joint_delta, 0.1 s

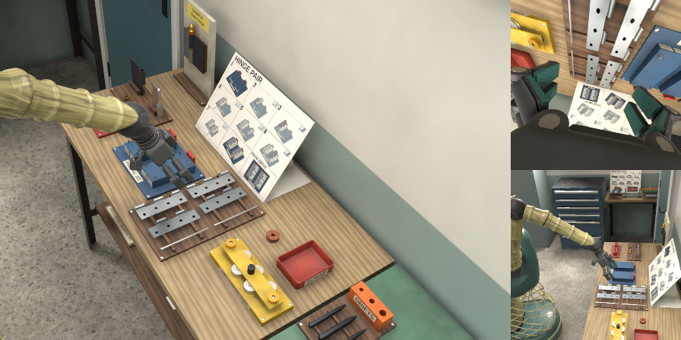R joints 164 14 -6 112 -42 -28 40, 744 -408 181, 44 -21 -87, 34 94 -6, 112. Torso joints 438. Base. Camera 19 -1196 1216, 59 43 -69, 65 -75 9

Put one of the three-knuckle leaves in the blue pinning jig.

R499535516505514484480466 B500500500
